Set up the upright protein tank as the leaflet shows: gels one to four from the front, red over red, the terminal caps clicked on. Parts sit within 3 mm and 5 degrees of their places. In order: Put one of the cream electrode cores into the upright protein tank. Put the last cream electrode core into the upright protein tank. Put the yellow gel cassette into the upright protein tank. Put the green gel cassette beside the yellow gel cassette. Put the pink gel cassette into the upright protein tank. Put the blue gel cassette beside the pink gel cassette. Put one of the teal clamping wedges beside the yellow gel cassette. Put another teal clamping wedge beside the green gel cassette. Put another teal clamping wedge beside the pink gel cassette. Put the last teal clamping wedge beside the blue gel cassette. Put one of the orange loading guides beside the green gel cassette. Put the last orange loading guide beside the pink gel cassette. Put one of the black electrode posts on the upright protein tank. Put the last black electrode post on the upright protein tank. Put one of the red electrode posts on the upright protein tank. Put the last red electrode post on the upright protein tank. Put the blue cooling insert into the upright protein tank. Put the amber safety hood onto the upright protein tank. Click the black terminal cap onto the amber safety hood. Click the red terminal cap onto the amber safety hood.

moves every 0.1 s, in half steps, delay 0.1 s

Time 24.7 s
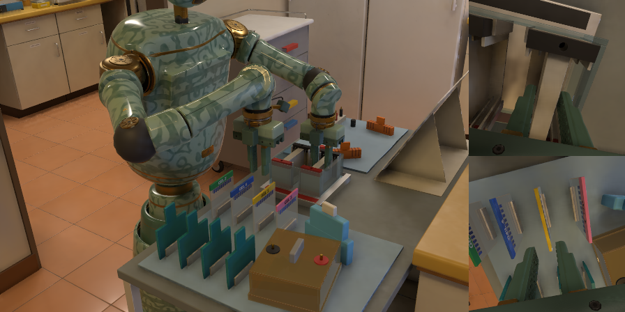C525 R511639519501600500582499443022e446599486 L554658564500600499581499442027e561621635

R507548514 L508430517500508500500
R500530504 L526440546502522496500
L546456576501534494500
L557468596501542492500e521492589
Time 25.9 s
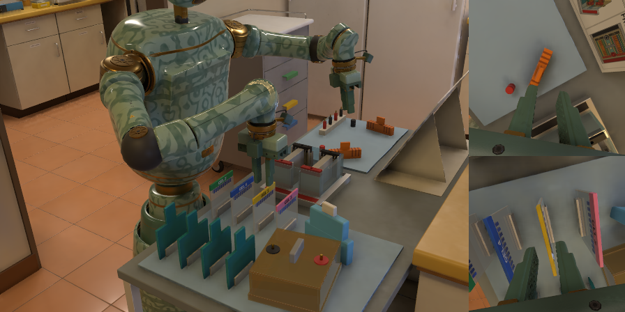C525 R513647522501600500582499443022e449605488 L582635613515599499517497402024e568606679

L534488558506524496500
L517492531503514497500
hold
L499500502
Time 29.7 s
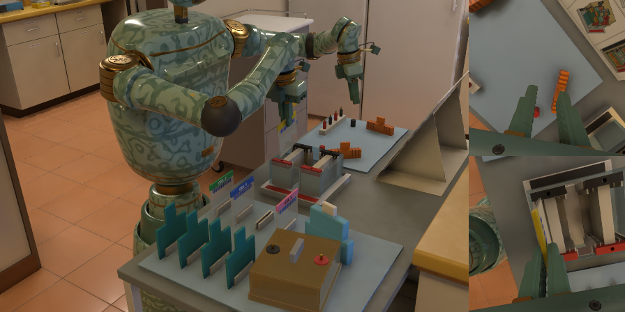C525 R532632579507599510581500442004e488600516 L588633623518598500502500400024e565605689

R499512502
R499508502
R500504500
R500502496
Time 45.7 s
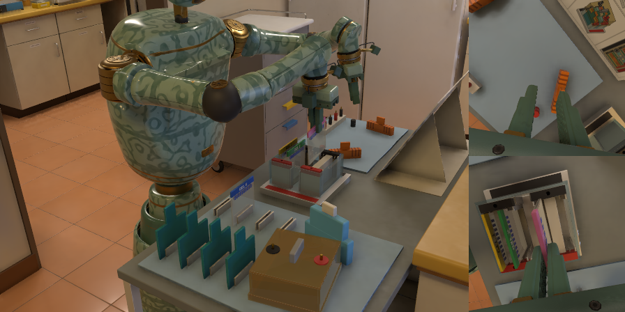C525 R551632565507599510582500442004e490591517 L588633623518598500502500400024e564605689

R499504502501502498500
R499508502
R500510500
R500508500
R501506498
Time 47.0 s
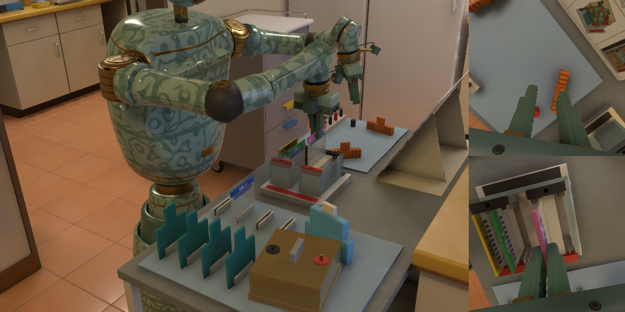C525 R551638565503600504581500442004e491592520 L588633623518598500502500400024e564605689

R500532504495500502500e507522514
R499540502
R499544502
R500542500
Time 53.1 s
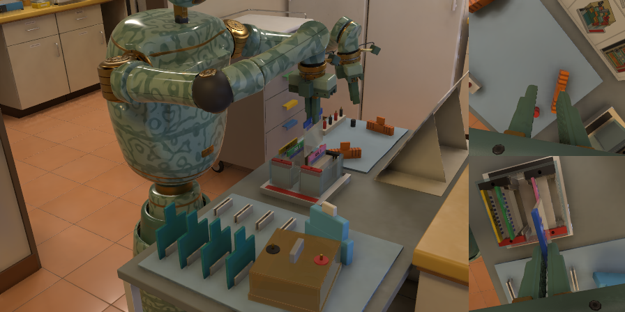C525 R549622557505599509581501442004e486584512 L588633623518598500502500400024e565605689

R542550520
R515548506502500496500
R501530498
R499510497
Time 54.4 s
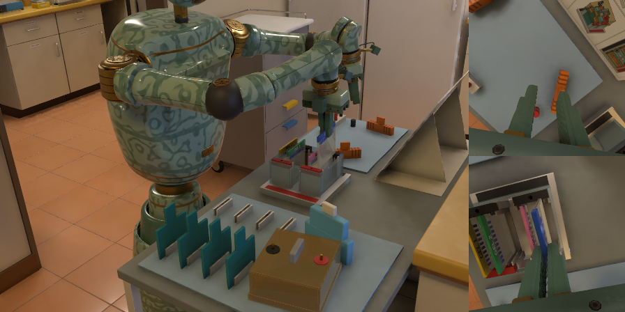C525 R556634561506599510581501441004e491591519 L588633623518598500502500400024e564605689

R496500500
R494500498
R493500495
R497506501497500503500
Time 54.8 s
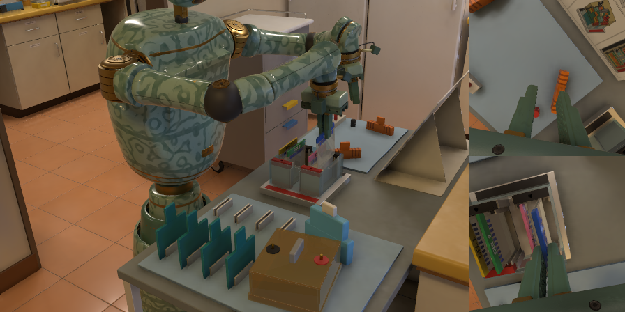C525 R556635561507599510581500442004e491592518 L588633623518598500502500400024e564605689

R502514505491500507500
R505522509487500510500
R506526507488500508500
R504528506491500505500
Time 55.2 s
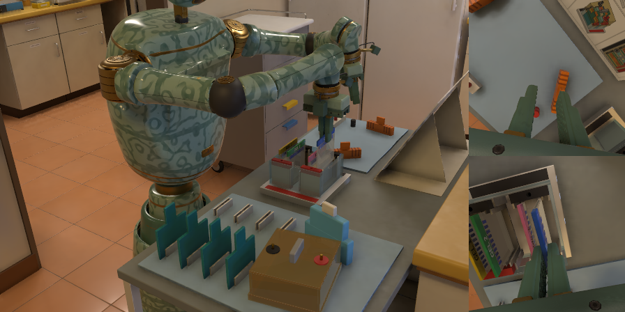C525 R556639562501600503581501442004e493591522 L588633623518598500502500400024e564605689

R501532503495500502500
R499540502
R499546502
R499540502
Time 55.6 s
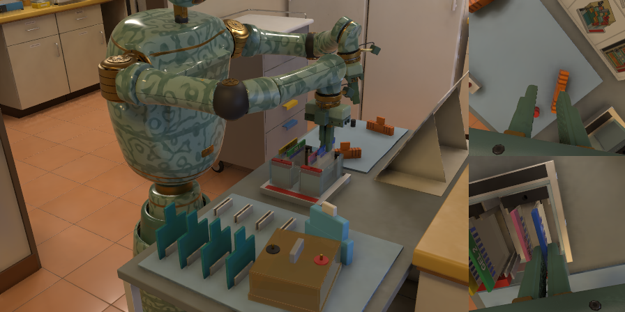C525 R557648562499600500581500442004e494595525 L588633623518598500502500400024e564605689

R500530500
R498516499
hold
hold
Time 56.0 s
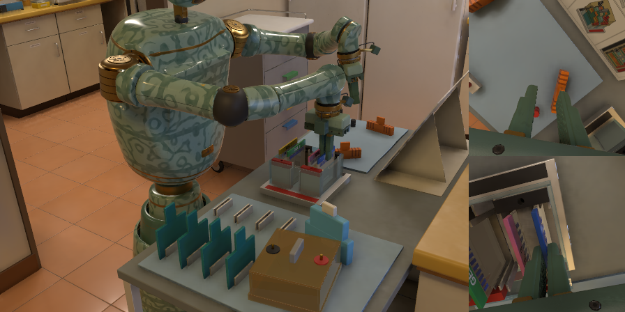C525 R557652562500600500581500442004e494598525 L588633623518598500502500400024e564605689

hold
R498502499500500500510
hold
hold
hold
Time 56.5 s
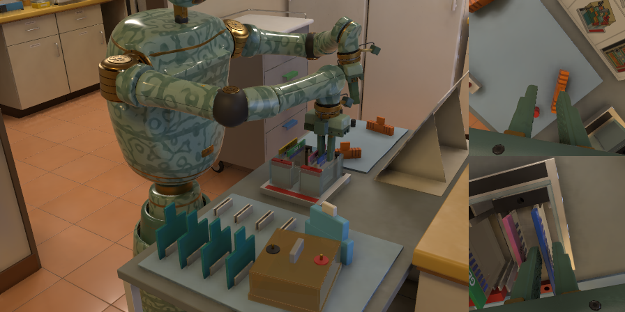C525 R557652562500600500581500442014e494598525 L588633623518598500502500400024e564605689

R499486502
R499462502
R487442490e496474485
R464438472503500499500
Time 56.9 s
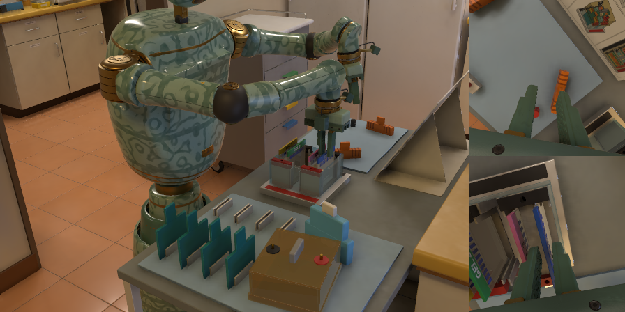C525 R557647562500600500581500442014e494596525 L588633623518598500502500400024e564605689

R439450450503500497500
R418472432505500498500
R406488425507500499503
R403492422508498497500
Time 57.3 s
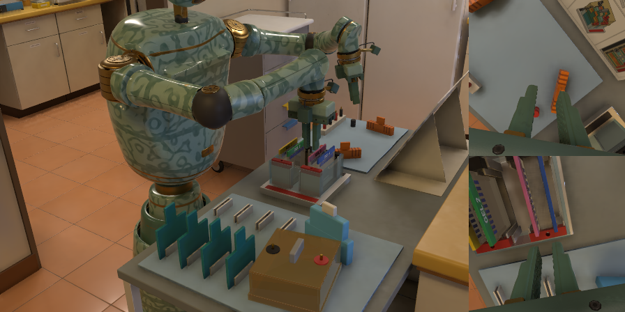C525 R543639551502600503581500442015e485592511 L588633623518598500502499400024e564605689

R401492421506498496500
R401492421505500498500e389512429
R403492422507500499500
R405494422507500499500
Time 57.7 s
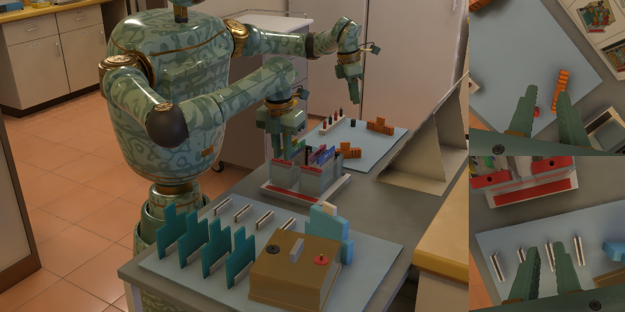C525 R521637532507599508582499442017e456595489 L588633623518598500502499400024e564605689

R403492422507500499503
R403492422505500498500
R403492422506500496500
R405492422506498496500
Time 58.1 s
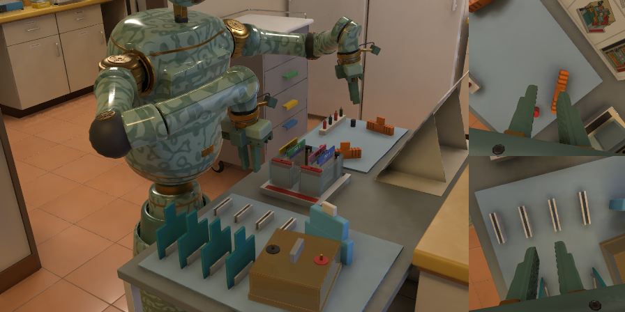C525 R503635517509599512582499442020e435595484 L588633623518598500502499400024e564605689

R405492422507498499500
R405492422507500499500
R405496422506500496504
R409504424506500496500
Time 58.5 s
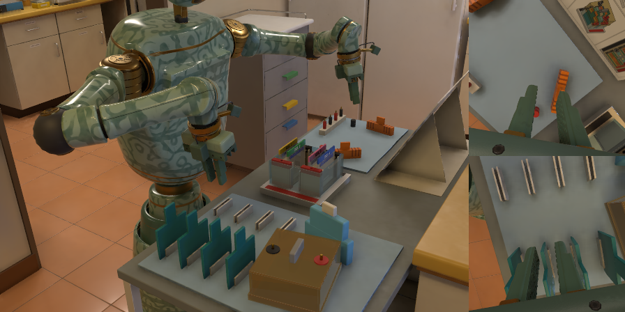C525 R483634500512598516582499443020e408592485 L588633623518598500502499400024e564605689

R427520441505500498500
R461542468
R487544490
R496524498
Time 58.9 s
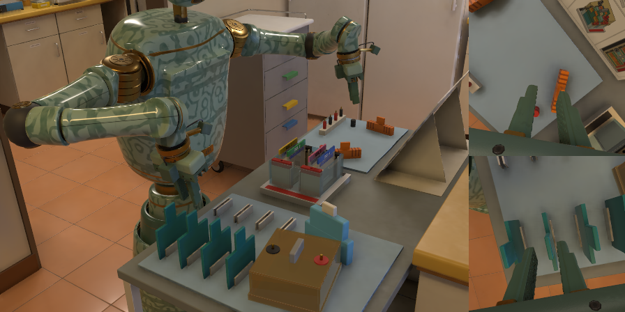C525 R471640490514597520582500443024e392590490 L588633623518598500502499400024e564605689

hold
hold
hold
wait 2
R501498503
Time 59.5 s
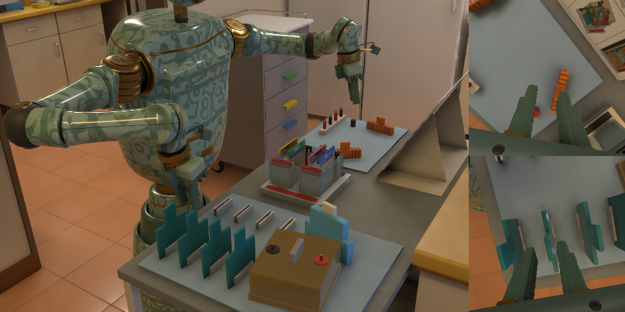C525 R471642490513597519582500443024e391590490 L588633623518598500502500400024e564605689

hold
hold
hold
R498518499
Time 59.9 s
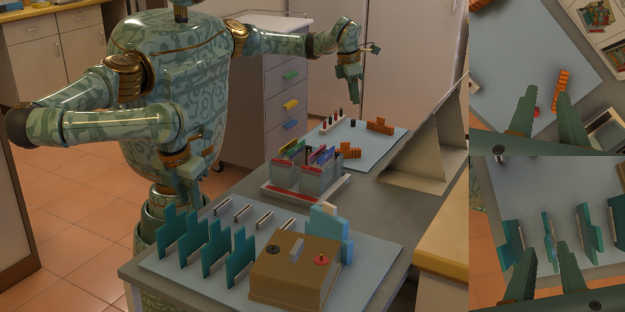C525 R471641490513597519582500443024e391590490 L588633623518598500502500400024e564605689

R499536497499502497500
R499544497
R498540499
R499524502
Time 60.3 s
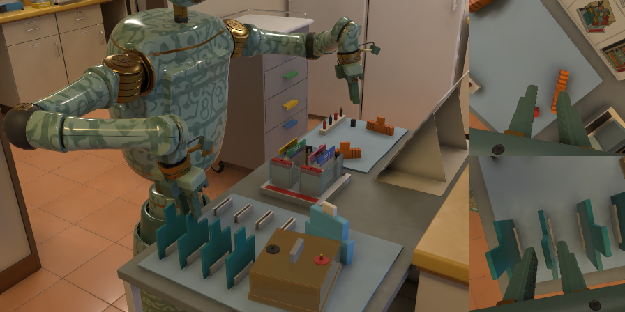C525 R471649489514597519582499443024e391591490 L588633623518598500502500400024e564605689

R499508502500500500476
hold
hold
hold
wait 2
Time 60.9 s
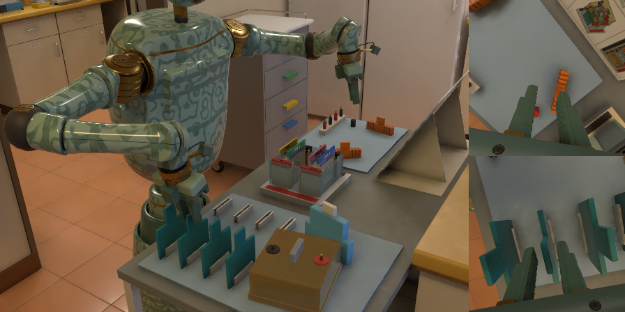C525 R471651490514597519582499443024e391592490 L588633623518598500502500400024e564605689

hold
hold
R500496500
R500476500
R499452502
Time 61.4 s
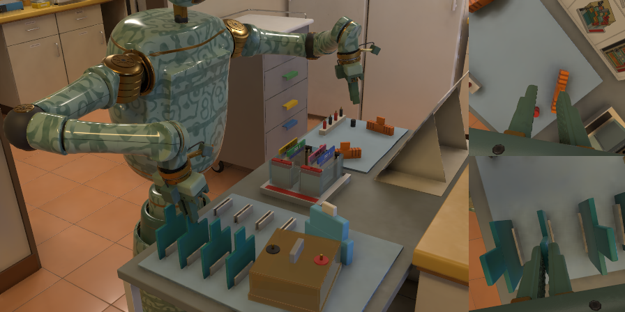C525 R471651490514597519582499443006e391592490 L588633623518598500502500400024e564605689

R505428509
R513418521
R530426546
R544442569502498501500
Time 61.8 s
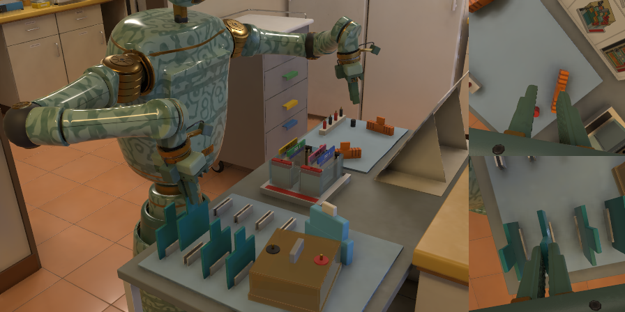C525 R472637492515597519582499442006e392590490 L588633623518598500502500400024e564605689

R556460587
R561472596503500499500
R565478597e592506478
R563480597503500499500e605504484
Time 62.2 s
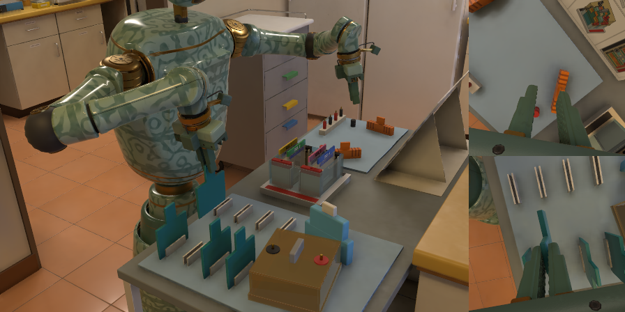C525 R483628509514597519582499443006e406592485 L588633623518598500502500400024e564605689

R565480597503500499500e609500490
R564480599e616500499
R564478599e621502508
R564480599503500499500
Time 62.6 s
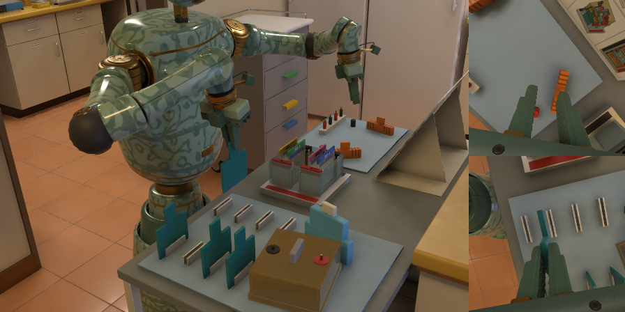C525 R497624529515597520582500442006e429592483 L588633623518598500502500400024e564605689

R565480597503500497500
R567478598
R565478597
R567480598503502499500
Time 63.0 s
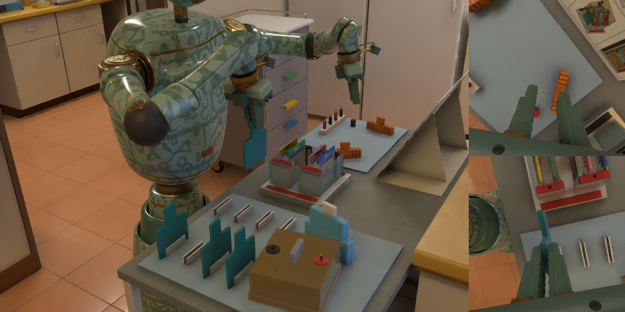C525 R511619550515596522582500442006e455591489 L588633623518598500502500400024e564605689

R567480598503502497500
R565484597
R555508585
R543536566
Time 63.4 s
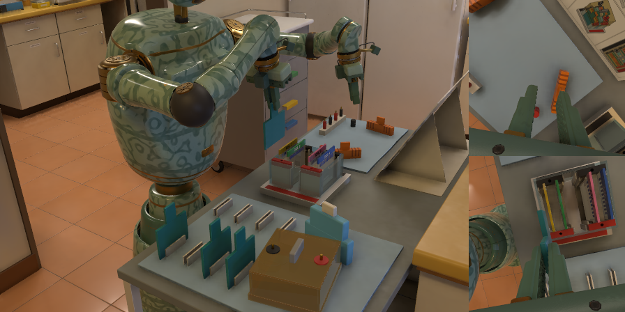C525 R525615571516596523581500442006e477587503 L588633623518598500502500400024e564605689

R526550537503500497500e526542526
R510548513
R502530501
hold
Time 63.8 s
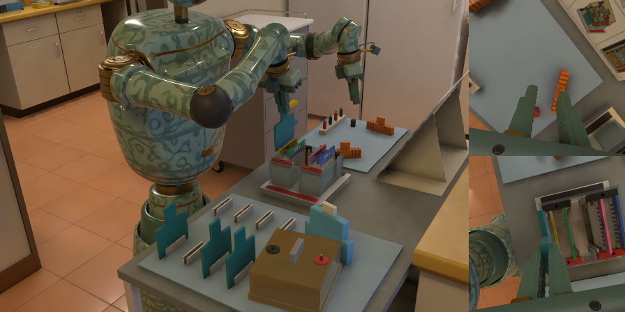C525 R531624581517596524581500442006e484593509 L588634623518598500502500400024e565605689

R498500499
hold
hold
hold
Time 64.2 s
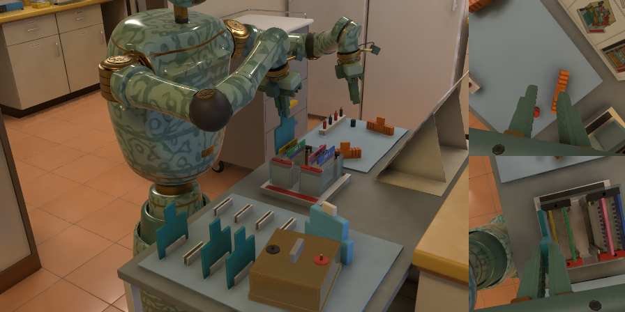C525 R531626580517596524581500442006e483594509 L588633623518598500502500400024e565605689

R501502503
R502506501
R502510501
R500510500
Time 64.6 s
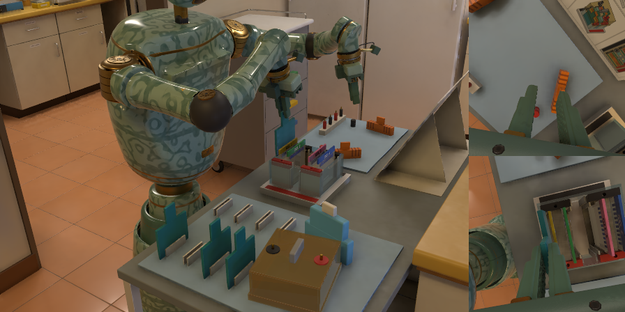C525 R531627580517596524581500442006e484594509 L588633623518598500502500400024e565605689

R498506499
R496502498
R496504498
R498508499497500501500
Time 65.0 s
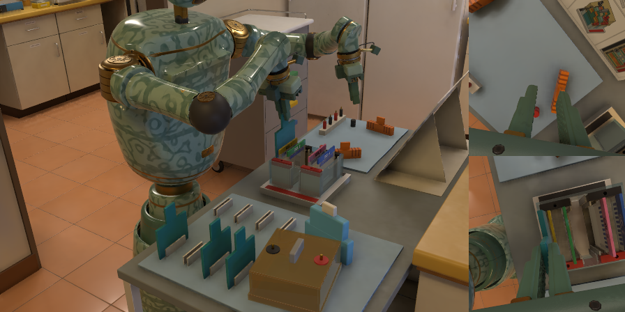C525 R531628580517596524581500442006e483595509 L588633623518598500502500400024e565605689

R501514503495500502500
R504518506494500504500
R503524508494500504500
R502530505497500503500
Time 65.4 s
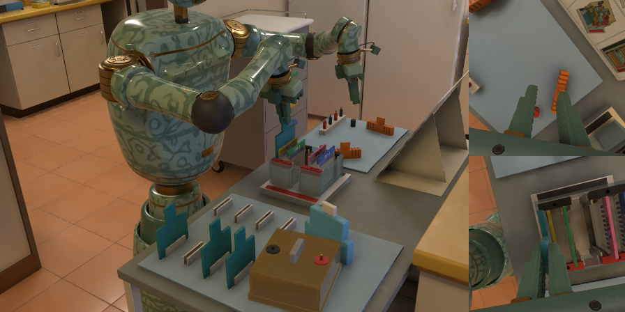C525 R532632581515597520581500442006e484595510 L588633623518598500502500400024e565605689

R499534502
R498538499
R497542501
R499542502
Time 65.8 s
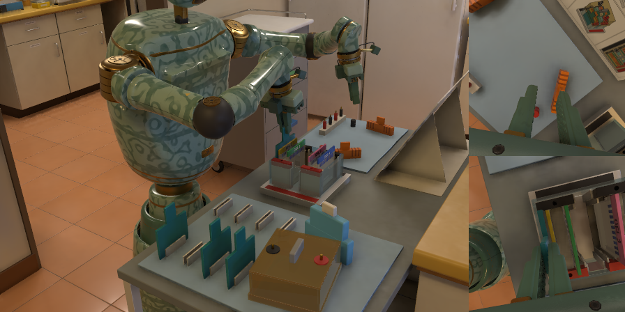C525 R532640581514597520581500442006e485599511 L588633623518598500502500400024e565605689

R500534500
R498524499
R497512501
hold
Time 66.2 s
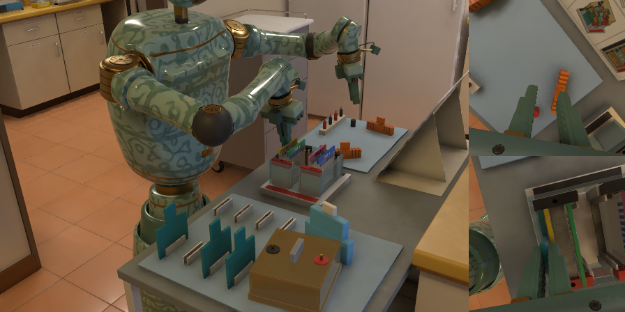C525 R532646581514597520581500442006e484603511 L588633623518598500502500400024e565605689

hold
R500502500499500502510
R500502500499500502509
hold
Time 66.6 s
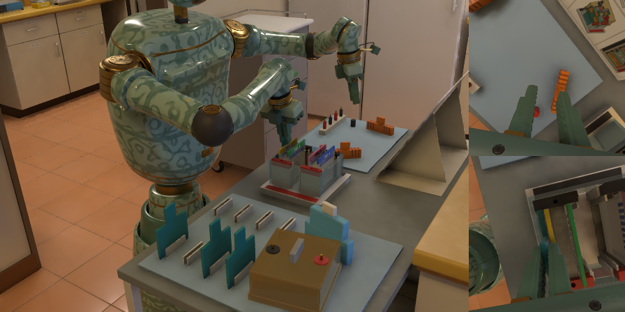C525 R532646581514597519581500442015e484603511 L588633623518598500502500400024e565605689

hold
R500496500
R500476500
R497452497
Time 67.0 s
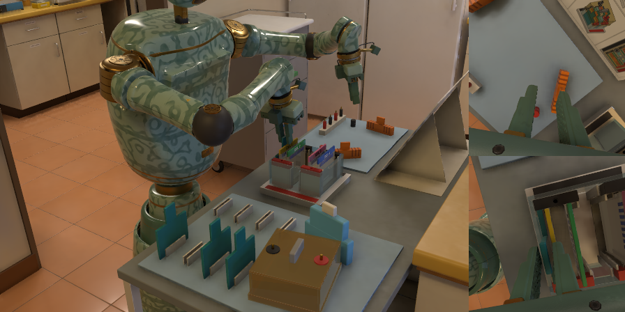C525 R532646581514597519581500442015e484603511 L588633623518598500502500400024e565605689

R484442476e487472479
R473444447
R459466417
R450486398500500500503
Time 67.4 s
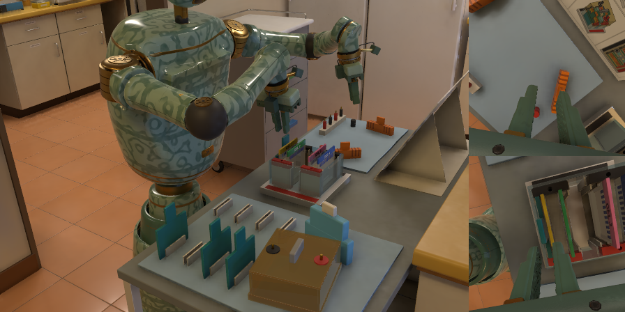C525 R529635574514597519581500442015e481598507 L588633623518598500502499400024e565605689

R446496392
R446498392
R447498390
R445498389
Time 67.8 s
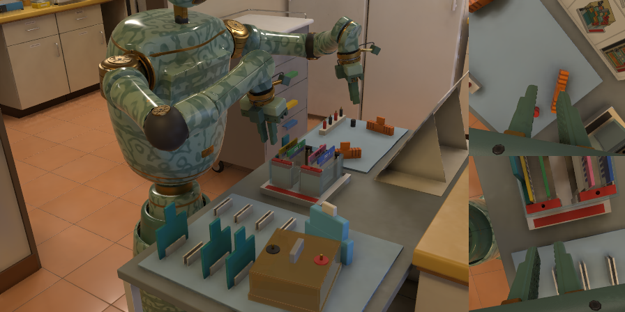C525 R518634551515597519581499442018e461596492 L588633623518598500502499400024e565605689

R445498389
R447498390499498502503
R447498390
R448500388
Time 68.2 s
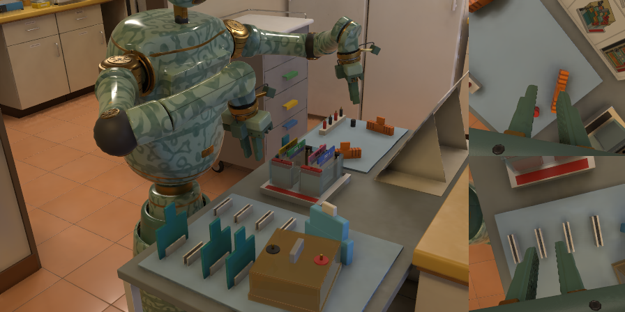C525 R505633524514597520582500443021e432593483 L588633623518598500502499400024e565605689

R448498388
R448498388500500500500
R448498388498500499500
R448500388498500499503
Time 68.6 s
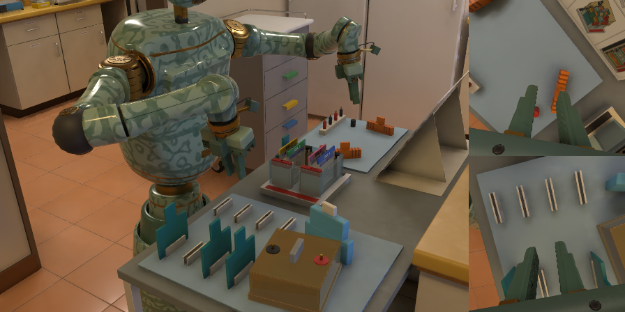C525 R495633504514597520582500443021e418592483 L588633623518598500502499400024e565605689

R448508393
R452518403
R470536437
R487548470
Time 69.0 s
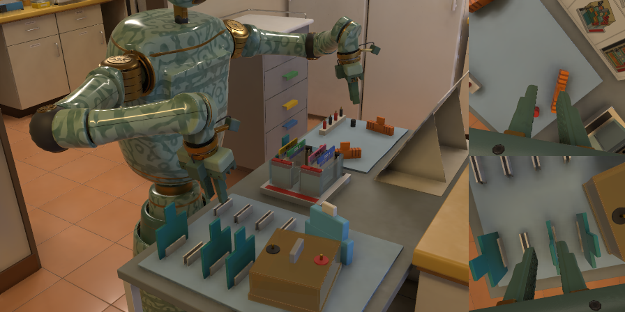C525 R485637482514597520582499443024e406591485 L588633623518598500502500400024e565605689

R495534491
R498512499
hold
hold
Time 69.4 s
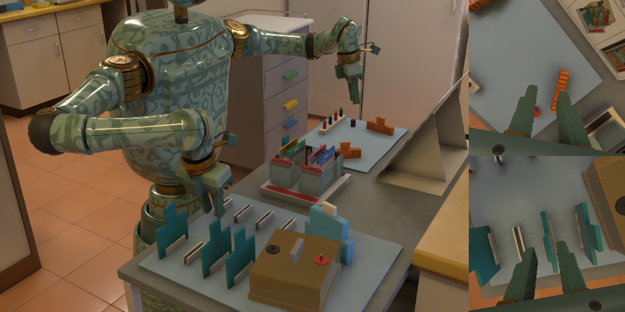C525 R484642481514597519582500443024e405592485 L588633623518598500502500400024e565605689

R500518500
R498536499
R498544499
R498540499
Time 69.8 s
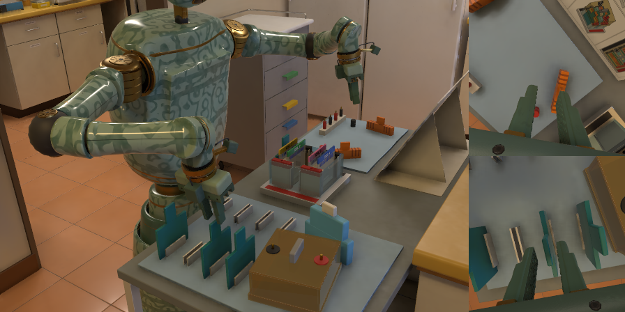C525 R484648480514597519582500443024e405594485 L588633623518598500502500400024e565605689

R499524502
R499508502498500499476
hold
hold
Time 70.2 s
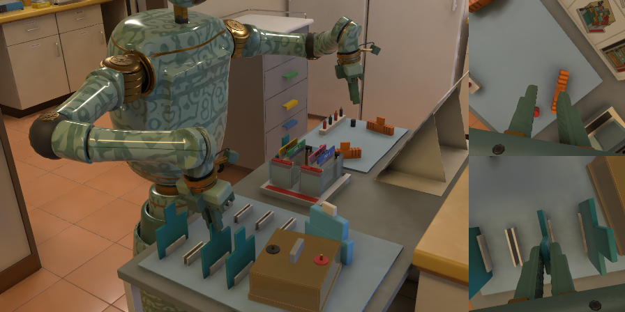C525 R484651480514597519582499443006e405595485 L588633623518598500502500400024e565605689

hold
R500494500
R500476500
R501452503
R506430511
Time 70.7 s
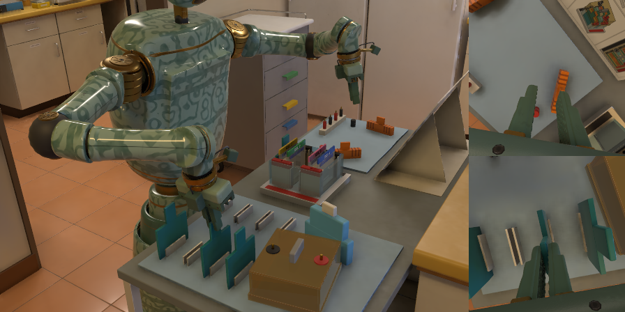C525 R484648480514597518582499443006e405593485 L588633623518598500502500400024e565605689

R515422526502500501500
R531436555
R546454581
R555468595503500499500
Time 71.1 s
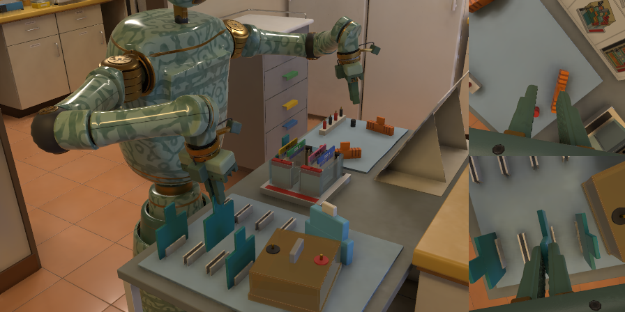C525 R488635486514597519582499443006e408591484 L588633623518598500502500400024e565605689

R558474599
R558476599
R558476599503500499500
R558476599
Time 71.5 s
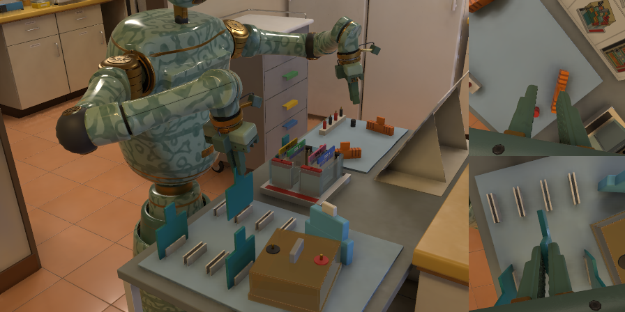C525 R500629507514597520582500443006e422591483 L588633623518598500502500400024e565605689

R558476599
R558476599
R558476599503500497500
R559476597
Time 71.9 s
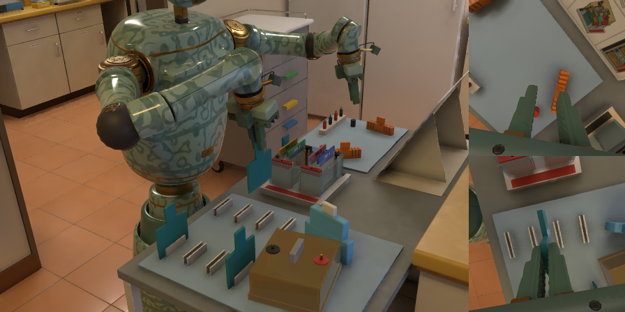C525 R513624528514597521582500443006e442590485 L588633623518598500502500400024e565605689

R559476597
R560476599501502498500
R560476599
R560474598503500497500
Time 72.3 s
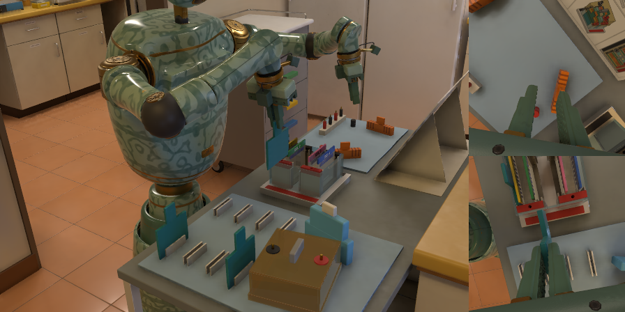C525 R525619549515596522582500442006e464588493 L588633623518598500502500400024e565605689

R559480597503500497500
R552508583
R540536565
R522548535
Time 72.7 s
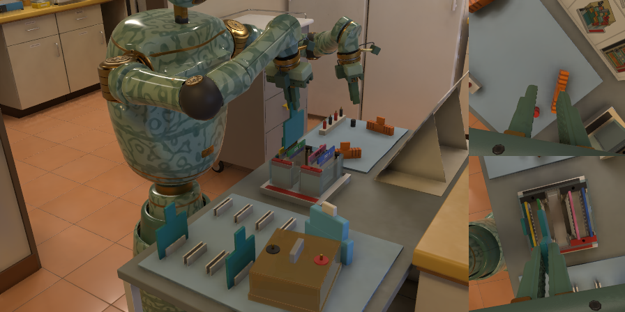C525 R537617569516596523581501442006e481585506 L588633623518598500502500400024e565605689

R508546512
R500530500
hold
hold
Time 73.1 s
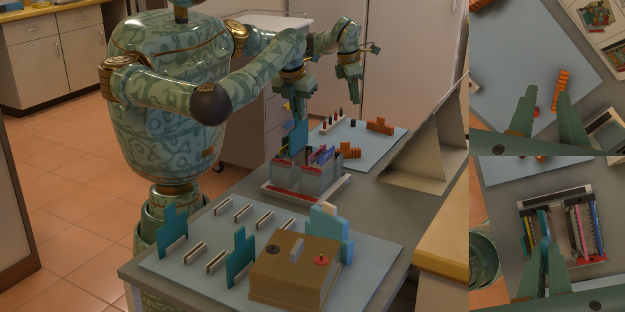C525 R540626574516596523581500442006e484591509 L588633623518598500502500400024e565605689

hold
hold
hold
R498498499
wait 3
R500504500501500498500
R500508500
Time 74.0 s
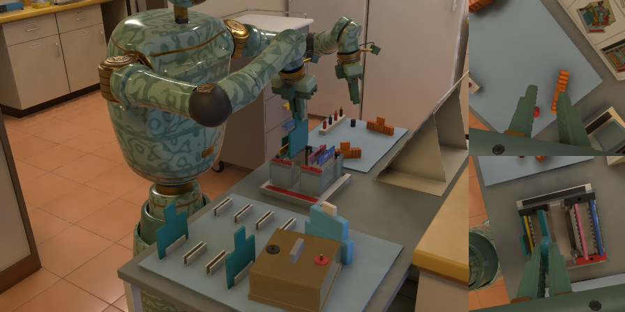C525 R540626574516596523581500442006e483591509 L588633623518598500502500400024e565605689

R500508500
R500508500
R498506499
R496504498
